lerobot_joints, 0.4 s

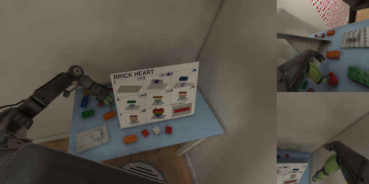R joints 109 17 -59 65 -117 104 -140, 585 -109 549, -1 0 -100, 100 0 -1, 96, tips 15 -12 123, 21 106 124, 4 106 125, -13 107 122, -28 104 102. L joints 23 51 -29 82 98 -83 -95, 405 297 45, 5 -12 -99, 18 98 -11, 50, tips 15 -14 124, 24 -79 126, 6 -79 125, -10 -41 66, -22 -39 60. Torso joints 472. Base. Camera 95 20 651, 58 15 -80, 25 -97 0
{"right_j1.pos": 108.6, "right_j2.pos": 16.8, "right_j3.pos": -59.1, "right_j4.pos": 64.6, "right_j5.pos": -117.5, "right_j6.pos": 104.1, "right_j7.pos": -140.5, "right_grip.pos": 100, "right_thumb_x.pos": 14.9, "right_thumb_y.pos": -12.0, "right_thumb_z.pos": 123.1, "right_index_x.pos": 21.1, "right_index_y.pos": 105.6, "right_index_z.pos": 124.2, "right_middle_x.pos": 3.9, "right_middle_y.pos": 106.2, "right_middle_z.pos": 125.3, "right_ring_x.pos": -12.5, "right_ring_y.pos": 106.7, "right_ring_z.pos": 121.6, "right_little_x.pos": -28.1, "right_little_y.pos": 104.4, "right_little_z.pos": 102.2, "left_j1.pos": 23.1, "left_j2.pos": 51.0, "left_j3.pos": -29.0, "left_j4.pos": 82.1, "left_j5.pos": 98.2, "left_j6.pos": -82.6, "left_j7.pos": -95.1, "left_grip.pos": 52, "left_thumb_x.pos": 15.2, "left_thumb_y.pos": -14.5, "left_thumb_z.pos": 124.0, "left_index_x.pos": 23.8, "left_index_y.pos": -79.4, "left_index_z.pos": 125.8, "left_middle_x.pos": 6.0, "left_middle_y.pos": -79.2, "left_middle_z.pos": 124.9, "left_ring_x.pos": -9.9, "left_ring_y.pos": -40.6, "left_ring_z.pos": 65.6, "left_little_x.pos": -21.5, "left_little_y.pos": -38.8, "left_little_z.pos": 59.7, "t1.pos": 471.8, "forward.pos": 0.0, "left.pos": 0.0, "turn_left.pos": 0.0}

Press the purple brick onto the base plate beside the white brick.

{"right_j1.pos": 108.6, "right_j2.pos": 16.7, "right_j3.pos": -59.1, "right_j4.pos": 64.6, "right_j5.pos": -117.5, "right_j6.pos": 104.1, "right_j7.pos": -140.5, "right_grip.pos": 100, "right_thumb_x.pos": 14.9, "right_thumb_y.pos": -11.9, "right_thumb_z.pos": 123.1, "right_index_x.pos": 21.1, "right_index_y.pos": 105.6, "right_index_z.pos": 124.2, "right_middle_x.pos": 3.9, "right_middle_y.pos": 106.2, "right_middle_z.pos": 125.3, "right_ring_x.pos": -12.6, "right_ring_y.pos": 106.7, "right_ring_z.pos": 121.6, "right_little_x.pos": -28.1, "right_little_y.pos": 104.3, "right_little_z.pos": 102.2, "left_j1.pos": 22.9, "left_j2.pos": 51.1, "left_j3.pos": -28.9, "left_j4.pos": 84.3, "left_j5.pos": 98.0, "left_j6.pos": -82.1, "left_j7.pos": -93.2, "left_grip.pos": 52, "left_thumb_x.pos": 15.4, "left_thumb_y.pos": -14.5, "left_thumb_z.pos": 124.1, "left_index_x.pos": 23.8, "left_index_y.pos": -80.1, "left_index_z.pos": 125.8, "left_middle_x.pos": 5.9, "left_middle_y.pos": -79.2, "left_middle_z.pos": 124.9, "left_ring_x.pos": -9.9, "left_ring_y.pos": -40.7, "left_ring_z.pos": 64.8, "left_little_x.pos": -20.9, "left_little_y.pos": -39.0, "left_little_z.pos": 59.0, "t1.pos": 471.8, "forward.pos": 0.0, "left.pos": -0.1, "turn_left.pos": 0.0}
